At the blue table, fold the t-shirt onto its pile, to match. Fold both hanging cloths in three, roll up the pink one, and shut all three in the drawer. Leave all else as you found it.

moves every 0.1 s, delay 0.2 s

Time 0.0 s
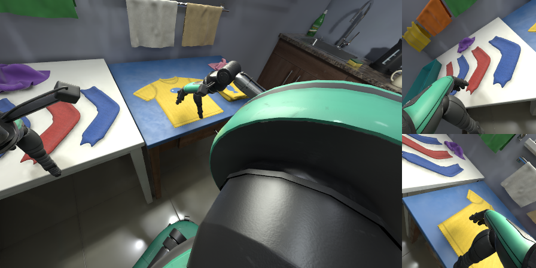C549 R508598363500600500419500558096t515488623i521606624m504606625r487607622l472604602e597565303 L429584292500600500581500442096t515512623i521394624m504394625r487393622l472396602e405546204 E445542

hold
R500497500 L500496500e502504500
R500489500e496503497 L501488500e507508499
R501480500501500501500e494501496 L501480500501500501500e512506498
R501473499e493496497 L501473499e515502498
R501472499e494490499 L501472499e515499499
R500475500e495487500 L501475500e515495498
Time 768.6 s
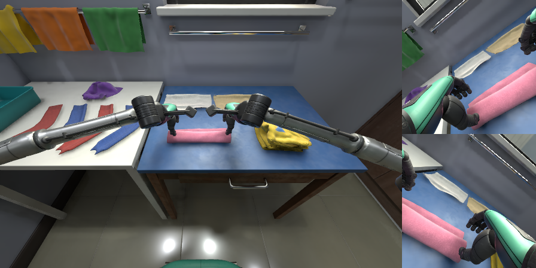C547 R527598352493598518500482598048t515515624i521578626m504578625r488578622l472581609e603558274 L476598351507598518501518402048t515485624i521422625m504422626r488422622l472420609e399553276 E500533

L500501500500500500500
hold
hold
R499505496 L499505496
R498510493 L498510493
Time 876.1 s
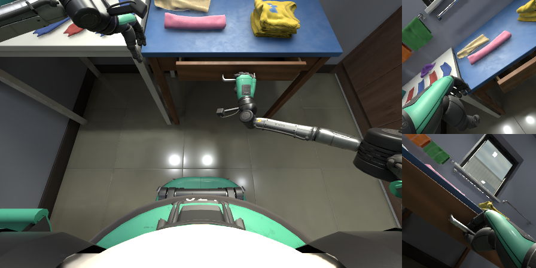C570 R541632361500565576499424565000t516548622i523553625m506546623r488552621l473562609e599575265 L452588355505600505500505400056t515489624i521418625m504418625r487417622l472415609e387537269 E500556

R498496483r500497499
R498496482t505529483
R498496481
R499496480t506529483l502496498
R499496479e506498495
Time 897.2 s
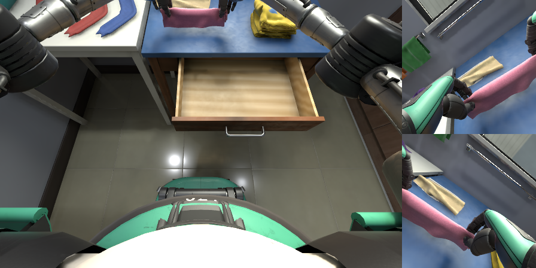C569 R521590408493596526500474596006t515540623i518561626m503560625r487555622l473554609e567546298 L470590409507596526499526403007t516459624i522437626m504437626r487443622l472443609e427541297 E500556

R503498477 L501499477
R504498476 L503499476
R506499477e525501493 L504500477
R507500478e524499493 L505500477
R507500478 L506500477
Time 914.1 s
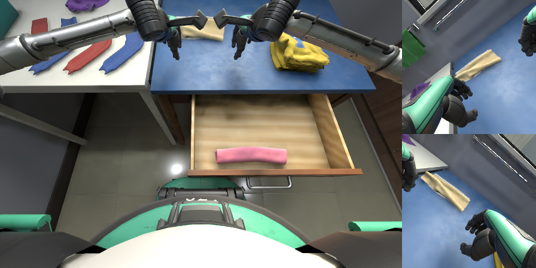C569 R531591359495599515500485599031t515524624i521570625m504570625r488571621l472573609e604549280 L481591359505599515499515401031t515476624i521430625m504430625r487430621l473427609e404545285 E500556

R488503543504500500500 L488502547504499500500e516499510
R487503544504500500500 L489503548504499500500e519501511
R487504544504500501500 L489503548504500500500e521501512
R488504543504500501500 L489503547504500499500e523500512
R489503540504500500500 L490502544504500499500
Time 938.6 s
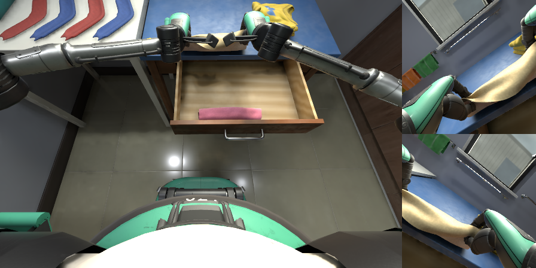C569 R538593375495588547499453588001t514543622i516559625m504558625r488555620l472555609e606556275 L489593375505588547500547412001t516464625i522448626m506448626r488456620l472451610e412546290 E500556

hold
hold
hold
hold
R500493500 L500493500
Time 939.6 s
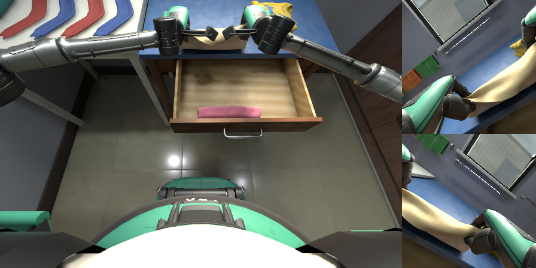C569 R537590376495588547500453588001t514543622i516559625m504558625r488555620l472555609e605554276 L488590376505588547500547412001t516464625i522448626m506448626r488456620l472451610e412545290 E500556

R500486500499500500500 L500487499
R500487500 L500487499499500500500
R500488499499500500500 L500488499e500491502
R500490499 L500489500499500500500
R501492499499500500500 L500492500498500500500
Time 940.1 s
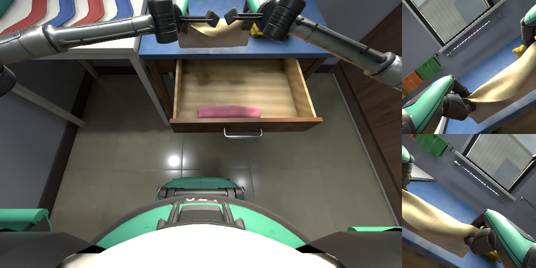C569 R537582376495589545500454589001t515543622i516559625m504558625r488555620l472555609e606552277 L488582376506589545500545411001t516464625i522448626m506448626r488456620l472451610e411542290 E500556

R501493499499500500500 L500493499
R501494497498500500500 L501494497
R501495495498500500500 L501495495499500500500
R502496492498500500500 L502496492498500500500
R503496489498500500500e507493496 L503496489497500500500
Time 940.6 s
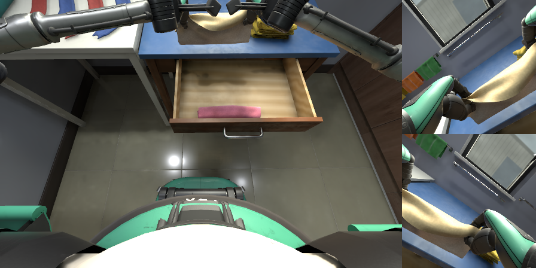C569 R537578375495590544500456590001t515543622i516559625m504558625r488555620l472555609e606550277 L489578375506590544500544410001t516464625i522448626m506448626r488456620l472451610e411539291 E500556

R505496487498500500500 L505496486
R506496485498500500500 L505496485498500500500
R506497485497500500500 L506497485497500500500
R506497485 L506498486
R506498487498500500500 L507498487498500501500
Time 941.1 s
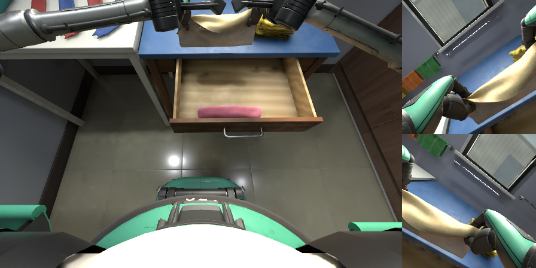C570 R539576369495591541500459591001t515543622i516559625m504558625r488555620l472555609e610547274 L490576369506591541500541409001t516464625i522448626m506448626r488456620l472451610e410538290 E500556

R507499489498500500500 L507499488498500501500e503495502
R507500491498500500500 L507499491498500500500
R507501492498500500500 L507501493
R507504493 L507504493498500500500
R508505494499500500500 L507506493
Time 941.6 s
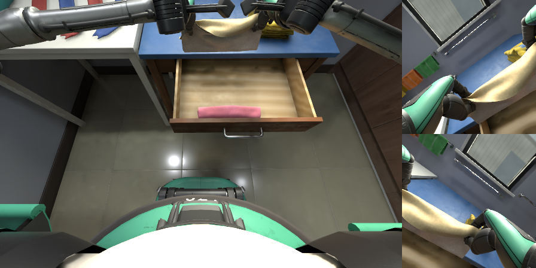C569 R543575363494592538500462593001t515543622i516559625m504558625r488555620l472555609e614546270 L494576363505593537500537407001t516464625i522448626m506448626r488456620l472451610e411537291 E500556

R508507495499500500500 L508507494
R509508495498500500500 L509508494499500500500
R509510495 L509509495
R510511496 L509511496499500500500
R510512497 L510512497
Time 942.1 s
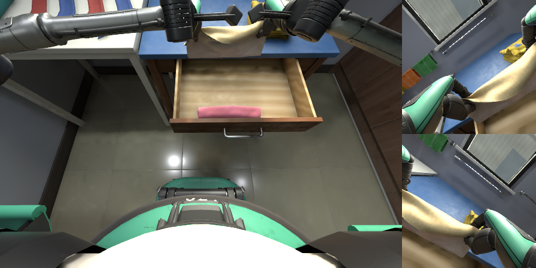C569 R547578360494593535500465594001t515543622i516559625m504558625r488555620l472555609e617545266 L498579360505593535500535406001t516464625i522448626m506448626r488456620l472451610e414539292 E500556

R509512497499500500500 L510512497499500500500
R506507498 L506507499
R502502499
L500500500
hold
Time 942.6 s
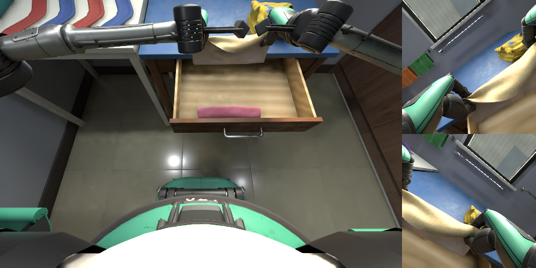C569 R551584359494594534500466594001t515543622i516559625m504558625r488555620l472555609e619546263 L502584359505594534500534406001t516464625i522448626m506448626r488456620l472451610e417541294 E500556

R500500500 L500500499
hold
hold
L500499499
hold
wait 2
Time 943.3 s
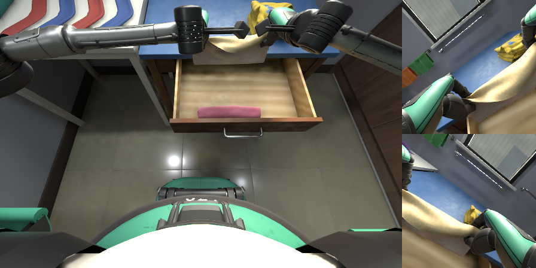C569 R551584359494594534500466594001t515543622i516559625m504558625r488555620l472555609e619546263 L502584359505594534500534406001t516464625i522448626m506448626r488456620l472451610e418542294 E500556

hold
R501506501501500500500 L500505501501500500500
R502512503 L501512503
R502516504502500500500 L502516503501500500500
R502515504 L502516504502500500500e504505500
R502516503502500500500 L502515504502500500500e503504500
R502514504502500500500 L502514504502500500500e504505500
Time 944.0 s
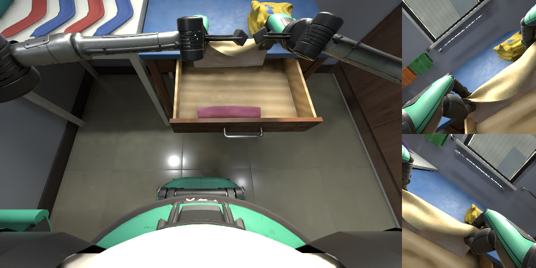C569 R552589360494593536499464593001t515543622i516559625m504558625r488555620l472555609e618547262 L503589360505593535500535406001t516464625i522448626m506448626r488456620l472451610e418544293 E500556

R501515504502500500500 L501515504502500500500e503508500
R500514505502500500500 L501514504502500500500e502507499
R500515504502501500500 L500514504502500500500e502507499
R500513504502500500500 L500513504502500500500
R500514504502500500500 L499514504502500500500
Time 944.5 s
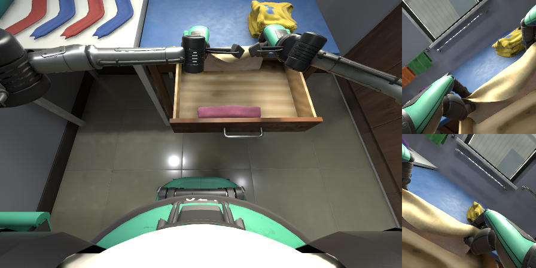C569 R552596362494592538499462592001t515543622i516559625m504558625r488555620l472555609e617551262 L503596362505592538500538408001t516464625i522448626m506448626r488456620l472451610e420547294 E500556

R500513505502500500500 L500513505502500500500
R500513505502500500500 L500514505502500500500
R500513505502500500500e497504503 L500514505502500500500
R501513504502501500500 L500513505502500500500
R500512505503500500500 L500513504502500500500
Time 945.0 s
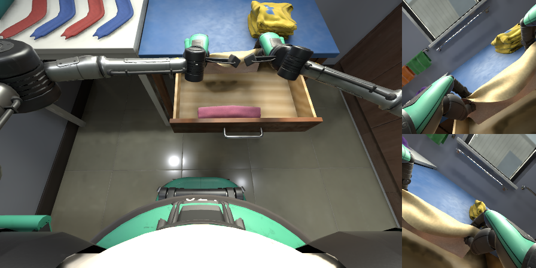C569 R552604365494591542499458591001t515543622i516559625m504558625r488555620l472555609e615555263 L503604365505591542500542409001t516464625i522448626m506448626r488456620l472451610e422551293 E500556

R500513505 L500512505503500499500
R500512505502500500500 L500511505e504503500
R500507503 L500507503
hold
hold
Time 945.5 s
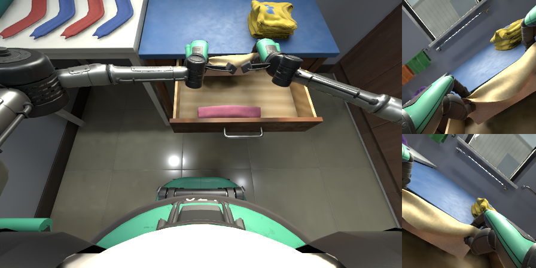C569 R552610368495589545499455589001t515543622i516559625m504558625r488555620l472555609e613558264 L503610367506589545501545411001t516464625i522448626m506448626r488456620l472451610e424554293 E500556

hold
hold
hold
L499500501
hold
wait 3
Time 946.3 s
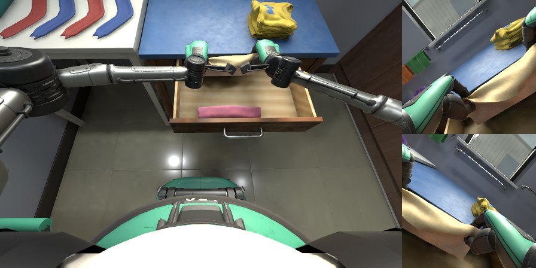C569 R552610368495589545500455589001t515543622i516559625m504558625r488555620l472555609e613558264 L503611368506589545501545411001t516464625i522448626m506448626r488456620l472451610e425554293 E500556

R500504499 L500503499
R500508499 L500507499
R500511498 L500510498
R500510497 L500510497
R500510494 L500509495
R501508492 L501509492
R501508490499500500500 L500509490499500500500
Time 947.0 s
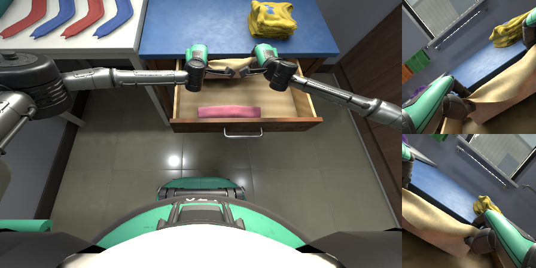C569 R552614367495589545500455589001t515543622i516559625m504558625r488555620l472555609e612560264 L503614367506589545501545411001t516464625i522448626m506448626r488456620l472451610e425556292 E500556

R500508489498500500500 L500508488
R499508488498500500500 L500507487498500500500
R500508487497500500500 L500508487497500500500
R500507486497500500500 L500507486497500500500e498500499
R500506486496500500500 L500507486496500500500
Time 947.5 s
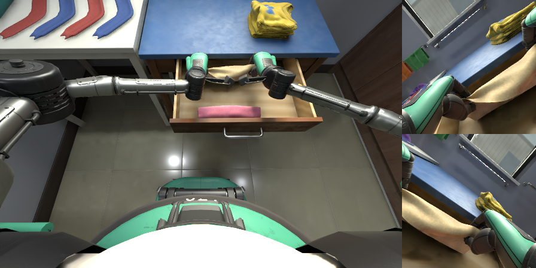C569 R552618363494590544500456590001t515543622i516559625m504558625r488555620l472555609e613561261 L503618363506590544501544410001t516464625i522448626m506448626r488456620l472451610e424558291 E500556

R501506486496500500500 L500506486496500501500
R500507486496500500500 L500507486496500501500
R500507486496500500500 L500506486496500500500
R500507486496500500500 L500506486496500500500
R500506486497500500500 L500506486496500500500
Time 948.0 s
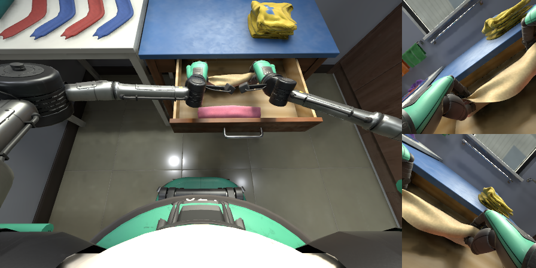C569 R552622356494592539500461592001t515543622i516559625m504558625r488555620l472555609e615560259 L503622356505592539500539408001t516464625i522448626m506448626r488456620l472451610e423559290 E500556

R500507486497500500500e503496498 L500507487496500500500
R500507489497500500500 L500507489497500500500
R500506493497500500500 L500507492497500500500
R500506496497500500500 L500507496
R500506499 L500506499e501499501
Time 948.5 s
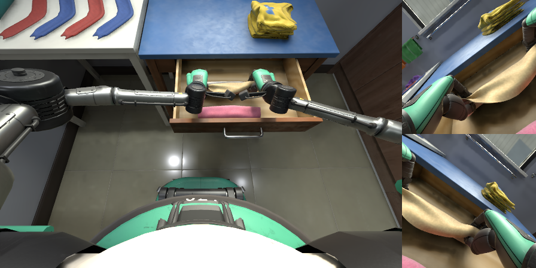C569 R552626348494594533500467594001t515543622i516559625m504558625r488555620l472555609e616559257 L503626348505595532500532405001t516464625i522448626m506448626r488456620l472451610e422561289 E500556

R500506500499500500500 L500506500499501500500
R500506500499500500500 L500505500
R500505500 L500506500499500500500
R500505500 L500505500
L500503500
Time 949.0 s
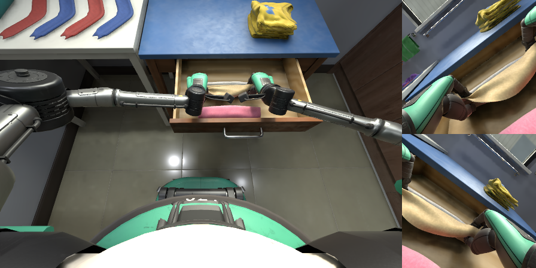C569 R552630347494595530500470595001t515543622i516559625m504558625r488555620l472555609e616560257 L503630347505595530500530405001t516464625i522448626m506448626r488456620l472451610e423561289 E500556

R500501500
hold
hold
R500502501501500500500 L500503501501500500500
R500504501503500500500 L500505502503500500500
R500505502504500500500 L500506502504500500500
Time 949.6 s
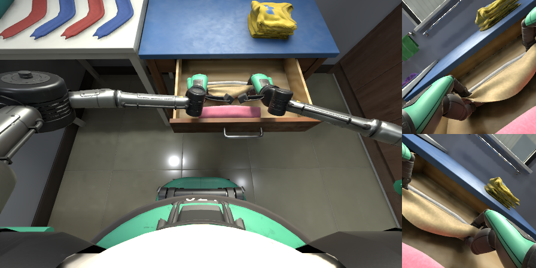C569 R552631347494595530500470595001t515543622i516559625m504558625r488555620l472555609e616561258 L504631347505595530500530404001t516464625i522448626m506448626r488456620l472451610e423562289 E500556

R500504502504500500500 L500505502504500500500
R500503504504500500500 L500505503504500500500
R500504504504500500500 L499505504504500500500
R500503504503500500500 L499504504503500500500
R500503504503500500500 L499503504503500500500
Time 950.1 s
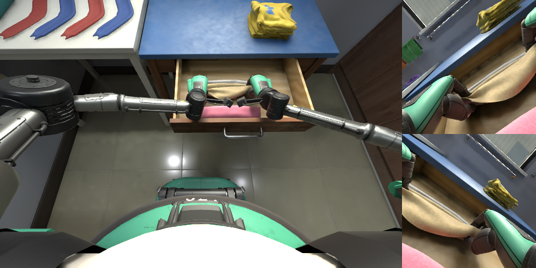C569 R552632349494593536499464593001t515543622i516559625m504558625r488555620l472555609e615563257 L504632349505593536500536407001t516464625i522448626m506448626r488456620l472451610e424564288 E500556

R501503505503501500500 L500503505503500500500
R501503505503501500500 L500504505503500500500
R501503505502500500500 L499504505502500500500
R500503505502500500500 L499504505502500500500
R500503506502500500500 L500503506502500500500
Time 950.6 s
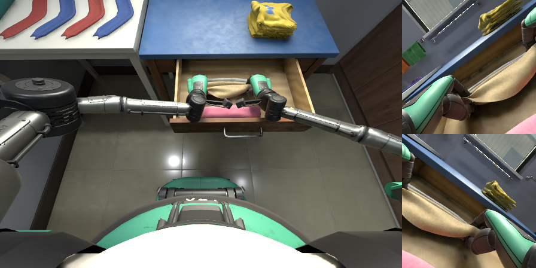C569 R552633351495591542500458591001t515543622i516559625m504558625r488555620l472555609e614565257 L504633351506591542500542409001t516464625i522448626m506448626r488456620l472451610e425565288 E500556

R500503507502500500500 L500503507502500500500
R501503507502500500500 L500503507
R500503506 L500503507501500500500
R500503504
hold
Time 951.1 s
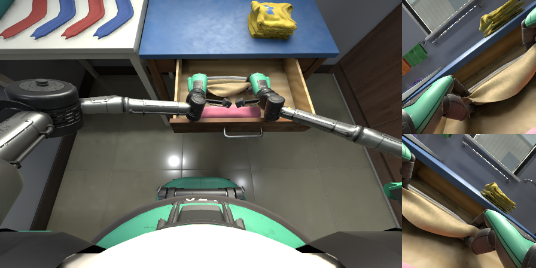C569 R552633354494589545499455589001t515543622i516559625m504558625r488555620l472555609e612566257 L504633354506589544500545410001t516464625i522448626m506448626r488456620l472451610e426566288 E500556

L499503501
R501503501
hold
R501501501t504524488i504481493m501493497r500502501l500503501 L499502501t504466483i497520490m499508495r499497501l499497501
R500499500498500500500t502501498i504497498m500508500r500512503l497515503 L499500500498500500500t501490495i499499499m498491500r498485503l496484503e500495503
R500498499497500500500t500473503i503521501m500523501r500525502l499528501 L499498500497500501500t499519501i499474501m498476501r499467503l499471502
R500498499496500500500t499463502i500524500m500526500r500528501l501525500 L500497500496500501500t500533500i499470500m499473500r498462501l501466498
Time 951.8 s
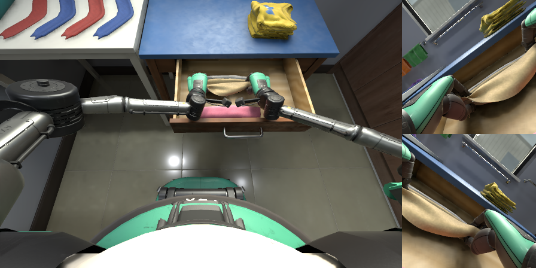C569 R552633355494589545499454589001t515543622i518559625m504559625r488556620l472556609e612567257 L504633355506589545500545411001t516464625i522448626m505448626r488455620l472451610e426566288 E500556

R500497499496500499500t499464502i501526500m500520500r500519499l502516498 L500498498496500500500t500534500i499474499m500479499r501474499
R500499498496500499500r500510499l502508498 L500500497496500500500t500526499i500485498m500485499r501487498l502487497
R500502497496500500500t499482499i500506500l501506498 L500502497496500500500t499521498r501495499
R500503497496500500500t499484499i500501500 L500502498496500500500t499519499
R500503497496500500500t499485498 L500503497496500500500t499518498l501499500
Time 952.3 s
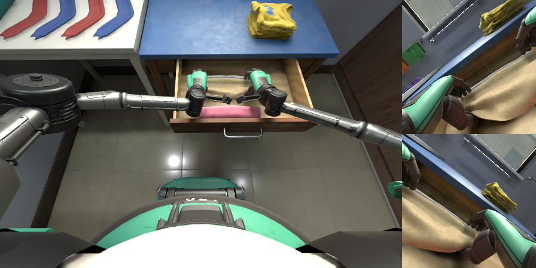C569 R552631354495591541499459591056t516514625i521585626m504586626r487586622l472586610e613565258 L503632354506591541500541409052t516484624i521417626m504418626r487415622l471413610e426564289 E500556

R500503497496500500500t498486498 L500503497496500500500
R500503497496500500500 L500503497496500500500t498513498
R500502498496500500500 L500503497497500500500
R500502498497500500500 L500503497497500501500t499507499
R500502498497500500500t499496500 L500503497497501501500t499504500
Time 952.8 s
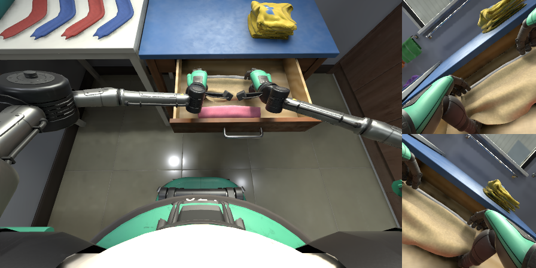C569 R552631353495594534500466594071t515502623i521588625m504588625r487588622l472591609e613563259 L503631353506594534501534406072t516499623i521412625m504412626r487412622l473410609e425562289 E500556

R500501497497500500500t499498500 L500502497497501500500t499503500
R500501497496500499500t500499500 L500502498497500500500t499501500
R500500498497500500500t500501500 L500501498496500500500t500500499
R500500499497500500500t500502501 L500501498497500500500t500498499
R500499499497500500500t501505501 L500500498497500500500t500497500
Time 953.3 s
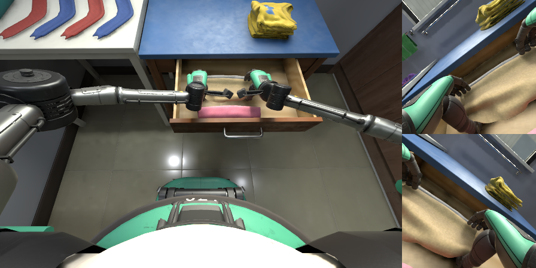C569 R552631352495596528500472596074t514499623i521588625m504588625r487588622l472591609e614562260 L503631352506596528500528404073t515500623i521412625m504412626r487412622l473411609e424562289 E500556

R500499498496499500500t501505501 L500499498497500500500t500496501
Rt501504500 L500499499497500500500t500497502
R500500498 L500499499t500498501
R500500498t500501500 L500499498
R500499498t500501500
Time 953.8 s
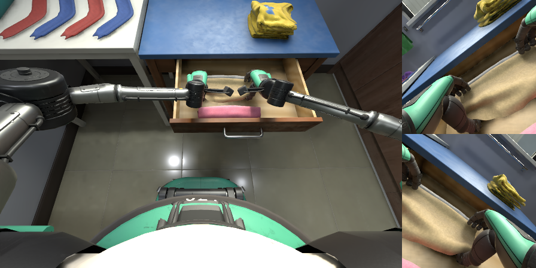C569 R552631351494597523499477597069t515504624i521588625m504588625r487588622l472591609e614560261 L503632351506597523500523403069t515496624i521412625m504412626r487412622l473411609e424561289 E500556

R500499498 L499499498
R500499497 L500500497
R500500498
hold
hold
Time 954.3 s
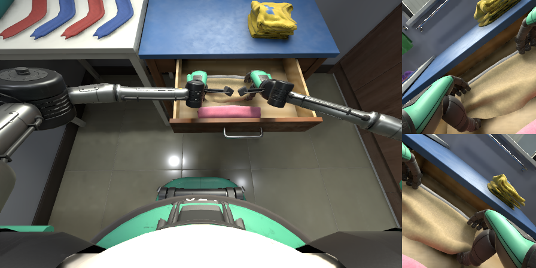C569 R552631350494597523499477597068t515505624i521588625m504588625r487588622l472591609e614560260 L503631350506597522500522403068t515495624i521412625m504412626r487412622l473411609e424561289 E500556

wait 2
R500499498499500500500 L499499498
R501499495 L499499495
R502499494e503495500 L498499494499500500500
R502499494 L498499494
R502498495499500500500 L498498495499500500500e497496501
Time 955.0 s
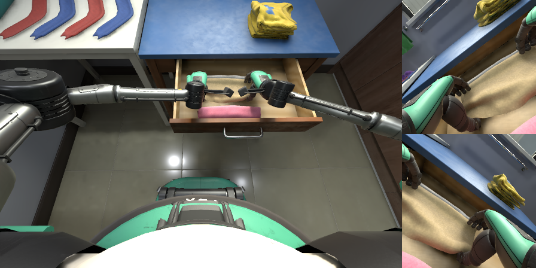C569 R552631349494597522499478597067t515505624i521588625m504588625r487588622l472591609e615560260 L503631349506597522500522403068t515495624i521412625m504412626r487412622l473411609e423561289 E500556

R502498495 L498497495
R502496495499500500500 L498496495499500500500
R502494495 L498495495
R502491495499500499500 L498492495499500500500
R502489495 L498489495499500500500
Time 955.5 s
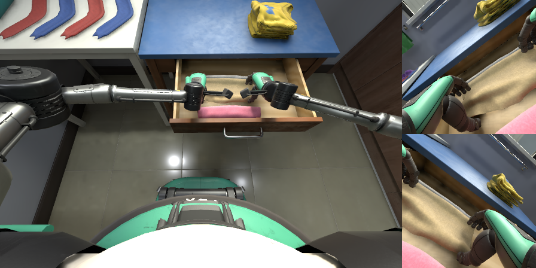C569 R553630346494598521499479598067t515505624i521588625m504588625r487588622l472591609e616558259 L502630346506598521500521402068t515495624i521412625m504412626r487412622l473411609e421560289 E500556

R502488496499500500500 L497487496499500500500
R503487496 L497487497
R503486497 L497486497
R503485498 L497486497
R504484499 L496484498e494490501
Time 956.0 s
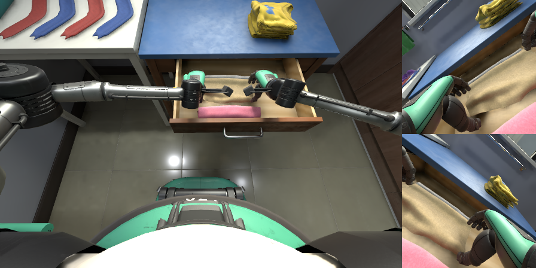C569 R555625344495598520499480598067t515505624i521588625m504588625r487588622l472591609e619555257 L501625344506598520500520402068t515495624i521412625m504412626r487412622l473411609e419558289 E500556

R503483499 L496483499
R504482499501500500500 L496481499501500500500
R504481498 L496481498
R505479499502500500500 L496480499502500500500
R505477499502500500500 L496478499502500500500
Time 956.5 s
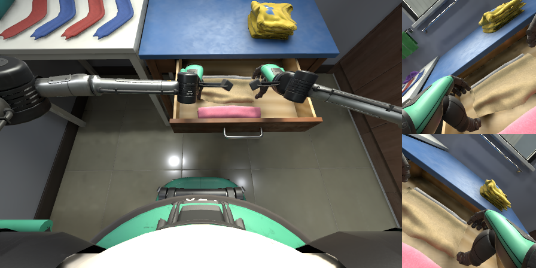C569 R556617343495598520499480598067t515505624i521588625m504588625r487588622l472591609e621551255 L499617343506598520500520402068t515495624i521412625m504412626r487412622l473411609e415554289 E500556

R505477499502500500500 L495477499502500500500e493489501
R504478499502500500500 L495478499502500501500e494488501
R503485500 L497486500
R501493500501500500500 L499493500501500500500
hold
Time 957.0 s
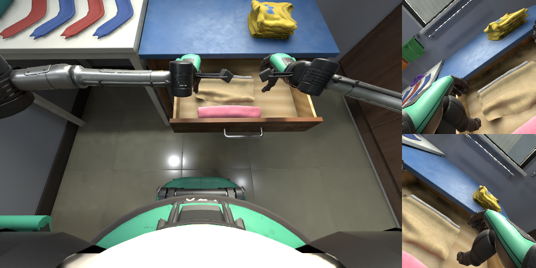C569 R559607343495597523499477597067t515505624i521588625m504588625r487588622l472591609e624546251 L497607342506597523500523403068t515495624i521412625m504412626r487412622l473411609e412549289 E500556

hold
hold
L486496498
L472491497
L464488497501500500500
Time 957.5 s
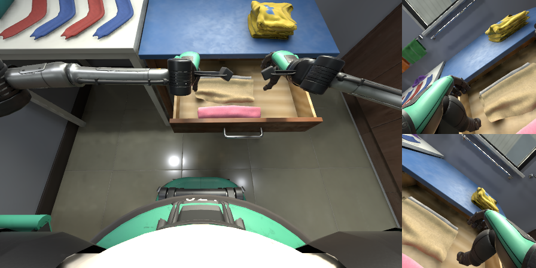C569 R559604343495597524499476597067t515505624i521588625m504588625r487588622l472591609e624545251 L497604343506597524500524403068t515495624i521412625m504412626r487412622l473411609e411549289 E500556

L465489497e470488480
L465491496e471487479
L465491496e472488476
L465492496500500500500e473490474
L465492496e475490473
